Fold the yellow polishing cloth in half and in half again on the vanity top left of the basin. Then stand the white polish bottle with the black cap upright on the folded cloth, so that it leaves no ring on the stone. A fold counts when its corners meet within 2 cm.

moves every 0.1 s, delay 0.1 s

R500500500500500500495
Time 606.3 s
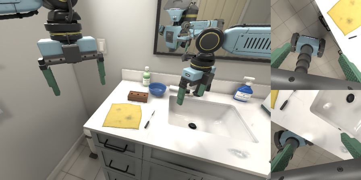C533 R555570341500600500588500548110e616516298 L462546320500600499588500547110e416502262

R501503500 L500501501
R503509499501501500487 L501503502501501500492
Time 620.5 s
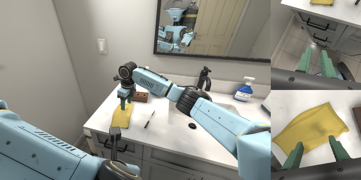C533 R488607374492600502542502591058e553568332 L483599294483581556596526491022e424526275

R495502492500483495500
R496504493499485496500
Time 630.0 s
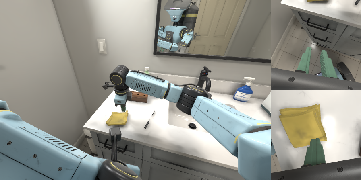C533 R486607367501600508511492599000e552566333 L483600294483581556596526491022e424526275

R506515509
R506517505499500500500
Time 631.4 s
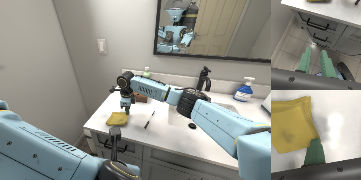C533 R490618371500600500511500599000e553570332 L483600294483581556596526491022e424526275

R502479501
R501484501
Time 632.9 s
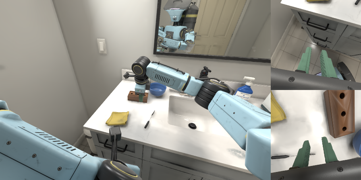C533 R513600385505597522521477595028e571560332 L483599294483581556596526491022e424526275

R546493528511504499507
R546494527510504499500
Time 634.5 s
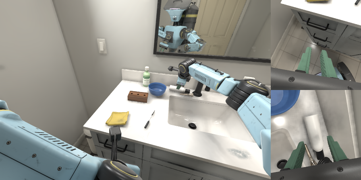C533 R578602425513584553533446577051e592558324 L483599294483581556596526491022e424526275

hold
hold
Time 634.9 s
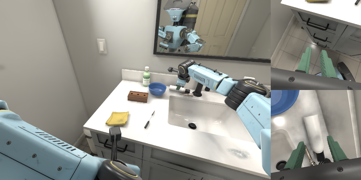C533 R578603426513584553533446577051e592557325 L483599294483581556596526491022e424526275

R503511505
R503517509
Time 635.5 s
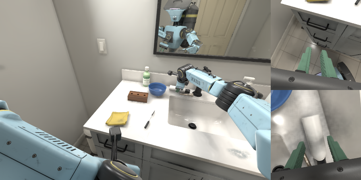C533 R580612430513584553533446577051e585560327 L483599294483581556596526491022e424526275

R501508506500500500493
R502506504
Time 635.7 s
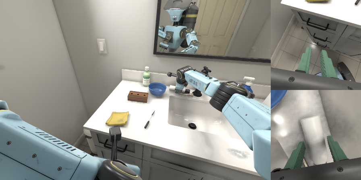C533 R580615432513584553533446577051e581561329 L483599294483581556596526491022e424526275

R501507504500500500492
hold
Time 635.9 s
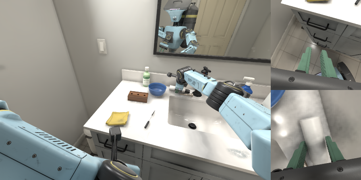C533 R580615433513584553533446578044e579561330 L483599294483581556596526491022e424526275

R501504502501500499492
hold
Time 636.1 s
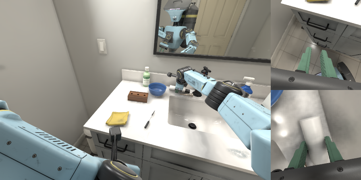C533 R580615433513584553533446578041e578561330 L483599294483581556596526491022e424526275

R501504501500500500492
hold
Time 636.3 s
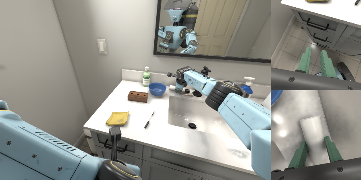C533 R580615433513584553533445577040e578561330 L483599294483581556596526491022e424526275

hold
R500501499
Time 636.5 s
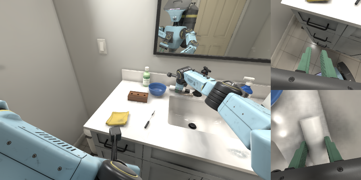C533 R581615433513584553533446577040e578561330 L483599294483581556596526491022e424526275

R500497498
R500489496
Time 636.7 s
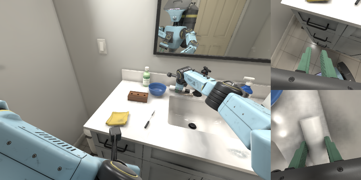C533 R580615433513584553533446577039e579561330 L483599294483581556596526491022e424526275

R499480494
R496475493501499499500
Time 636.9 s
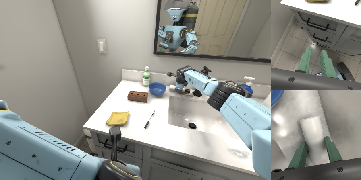C533 R580614432513584553533446577039e581561329 L483599294483581556596526491022e424526275

R494474492502497498500
R491477490504495496500
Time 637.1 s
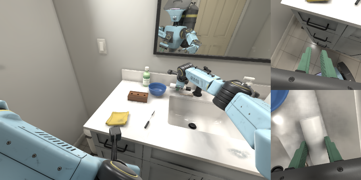C533 R580608431513583554532445577039e585559328 L483599294483581556596526491022e424526275

R487479489506493493500
R483481488507490491500
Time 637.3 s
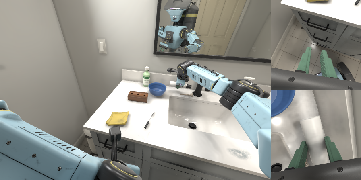C533 R578603429514581556528442577039e590558325 L483599294483581556596526491022e424526275

R481484488507488490500
R480485488508488490500
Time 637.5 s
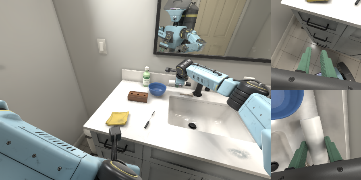C533 R574599426515577562518436575039e594557323 L483599294483581556596526491022e424526275

R479484488509488490500
R479484487508488490500
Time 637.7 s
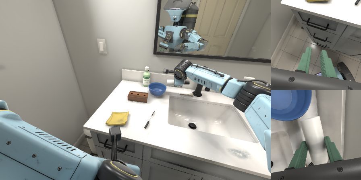C533 R570595423515572568506431572039e598557321 L483599294483581556596526491022e424526275

R478485487508488490500
R477487486509488490500e509495494
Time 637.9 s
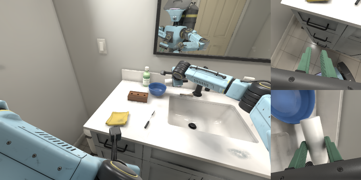C533 R565592421514567573494427568039e600556319 L483599294483581556596526491022e424526275

R475489484509488490500e507494496
R473490483508488490500e505497497
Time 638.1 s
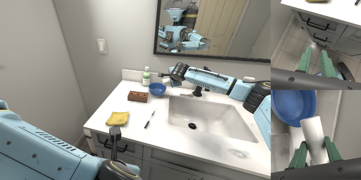C533 R560589418512560579482423562039e602555318 L483600294483581556596526491022e424526275

R471492482508488490500
R470494481509488489500
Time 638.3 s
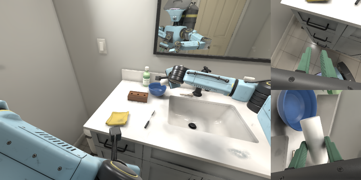C533 R554587414510554583471421555040e603554317 L483599294483581556596526491022e424526275

R470495481509488489500
R469494481508488490500
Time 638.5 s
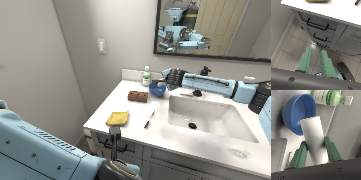C533 R548585410506548587460421546040e604555317 L483599294483581556596526491022e424526275

R468494480508488490500
R469495480509488490500
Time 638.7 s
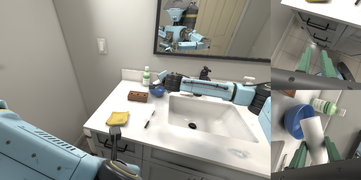C533 R541584406501542591449422537040e603555317 L483599294483581556596526491022e424526275

R469497480509488490500
R468498479509488490500
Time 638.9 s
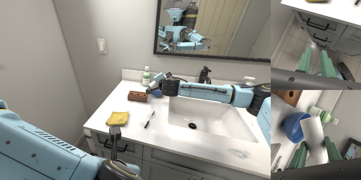C533 R534583401496536593440424527040e603557317 L483599294483581556596526491022e424526275

R468499479508488490500
R469501480508488490500
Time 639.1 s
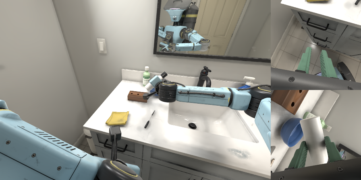C533 R527582397490531595433428516040e601558318 L483599294483581556596526491022e424526275

R468502479509488489500
R469502479509488490500
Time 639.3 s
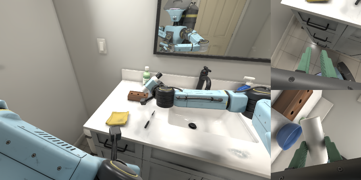C533 R520583393484526595426433506040e600560319 L483599294483581556596526491022e424526275

R469503479509488490500
R469503479509488490500e489505505
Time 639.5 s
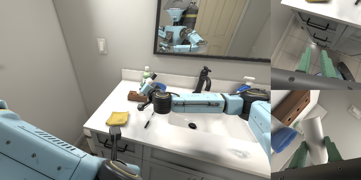C533 R513583388477521595421439495040e598562319 L483599294483581556596526491022e424526275

R470504480508488490500
R470505480508488490500
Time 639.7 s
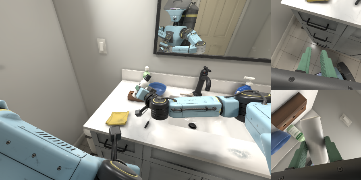C533 R506584383470517594417446484040e595564320 L483599294483581556596526491022e424526275

R472508481508488490500
R474510482509488489500
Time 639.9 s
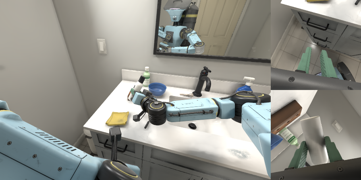C533 R500585379463514592415454473040e593565321 L483600294483581556596526491022e424526275

R477512484509488489500
R477513484509488490500
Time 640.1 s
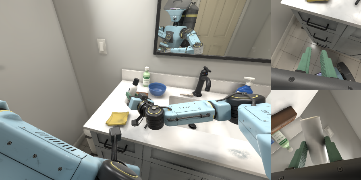C533 R494588375456511589415464463040e591567322 L483600294483581556596526491022e424526275

R478513484508488490500
R478513484508488490500
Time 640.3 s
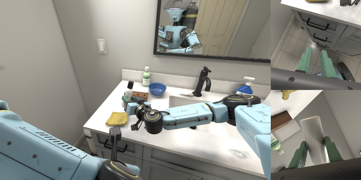C533 R489591372449509585416474453040e589569322 L483600294483581556596526491022e424526275

R479513484508488490500
R481512486508489491500
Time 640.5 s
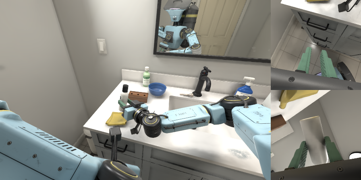C533 R484593368442509581419483444040e588570323 L483600294483581556596526491022e424526275

R484510489506491493500
R489507492504494495500e494499504
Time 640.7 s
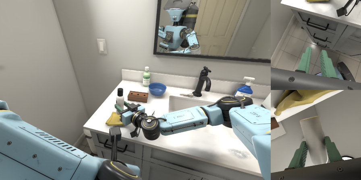C533 R480596365436508576423493436040e586571323 L483600294483581556596526491022e424526275

R494504495503496497500
R497502497
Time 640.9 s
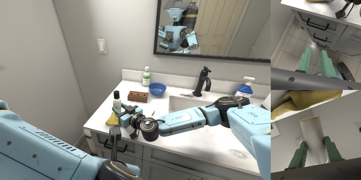C533 R477598363433509573426498433039e585571324 L483599294483581556596526491022e424526275

hold
hold
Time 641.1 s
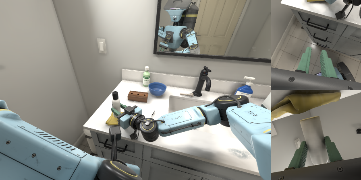C533 R476598363431508572428500431039e585570324 L483599294483581556596526491022e424526275

hold
R500503501
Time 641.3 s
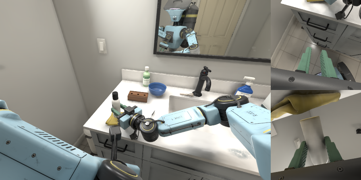C533 R476598363431508572428500431039e585570324 L483599294483581556596526491022e424526275

R501507502
R501511503
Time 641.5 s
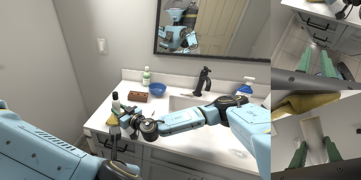C533 R476599363431509572427499431039e585571324 L483599294483581556596526491022e424526275

R501513503
R501512502500500499500
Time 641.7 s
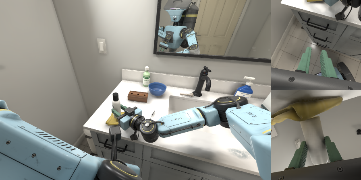C533 R476601364431508572428499431039e584572324 L483599294483581556596526491022e424526275

R501509501
R501505500
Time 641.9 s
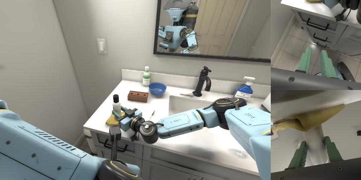C533 R476604364431509572427500431039e584573323 L483599294483581556596526491022e424526275

R500504500
R500503500
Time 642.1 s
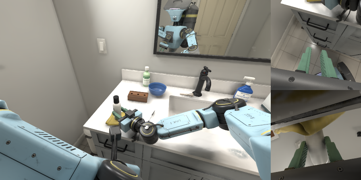C533 R477605364431509572428500431039e584573323 L483599294483581556596526491022e424526275

hold
hold
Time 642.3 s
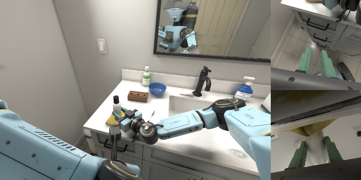C533 R476605364431508572428500431039e584574323 L483599294483581556596526491022e424526275

R500503500499500500525
hold
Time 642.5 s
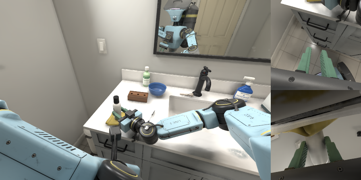C533 R476605364431508572428500431039e584574323 L483599294483581556596526491022e424526275

hold
hold
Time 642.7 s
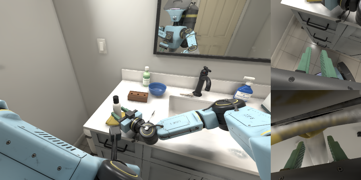C533 R477606364431509572427500431059e584574323 L483599294483581556596526491022e424526275

R501499499
R503499497
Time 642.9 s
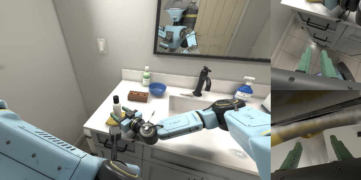C533 R477606364431509572428500431064e584574323 L483599294483581556596526491022e424526275

R506498494
R512495488
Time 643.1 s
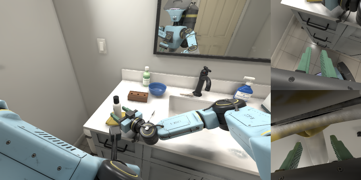C533 R477606364431509572427500431064e584574323 L483599294483581556596526491022e424526275

R517492483
R520488480
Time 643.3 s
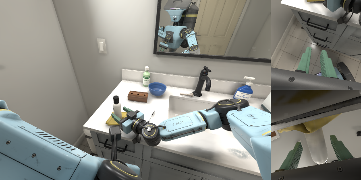C533 R479605361431509572428500431064e587573322 L483599294483581556596526491022e424526275

R519486479
R515487484
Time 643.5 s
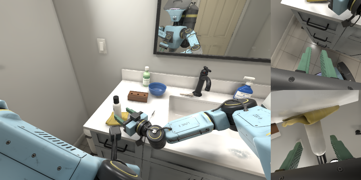C533 R484602357431509572427500431064e591571320 L483599294483581556596526491022e424526275

R510490489
R505494495
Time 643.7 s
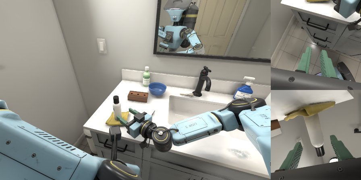C533 R487599353431509572427500431064e595569319 L483599294483581556596526491022e424526275

hold
hold
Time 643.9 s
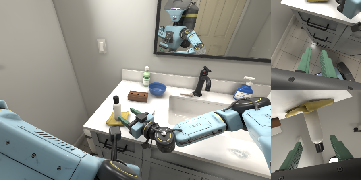C533 R489598351431509572427500431064e596568318 L483599294483581556596526491022e424526275

hold
hold
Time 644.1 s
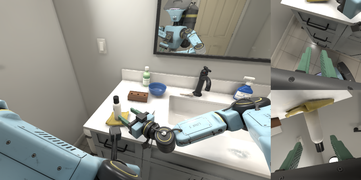C533 R489598351431509572427500431064e597568318 L483599294483581556596526491022e424526275

hold
hold
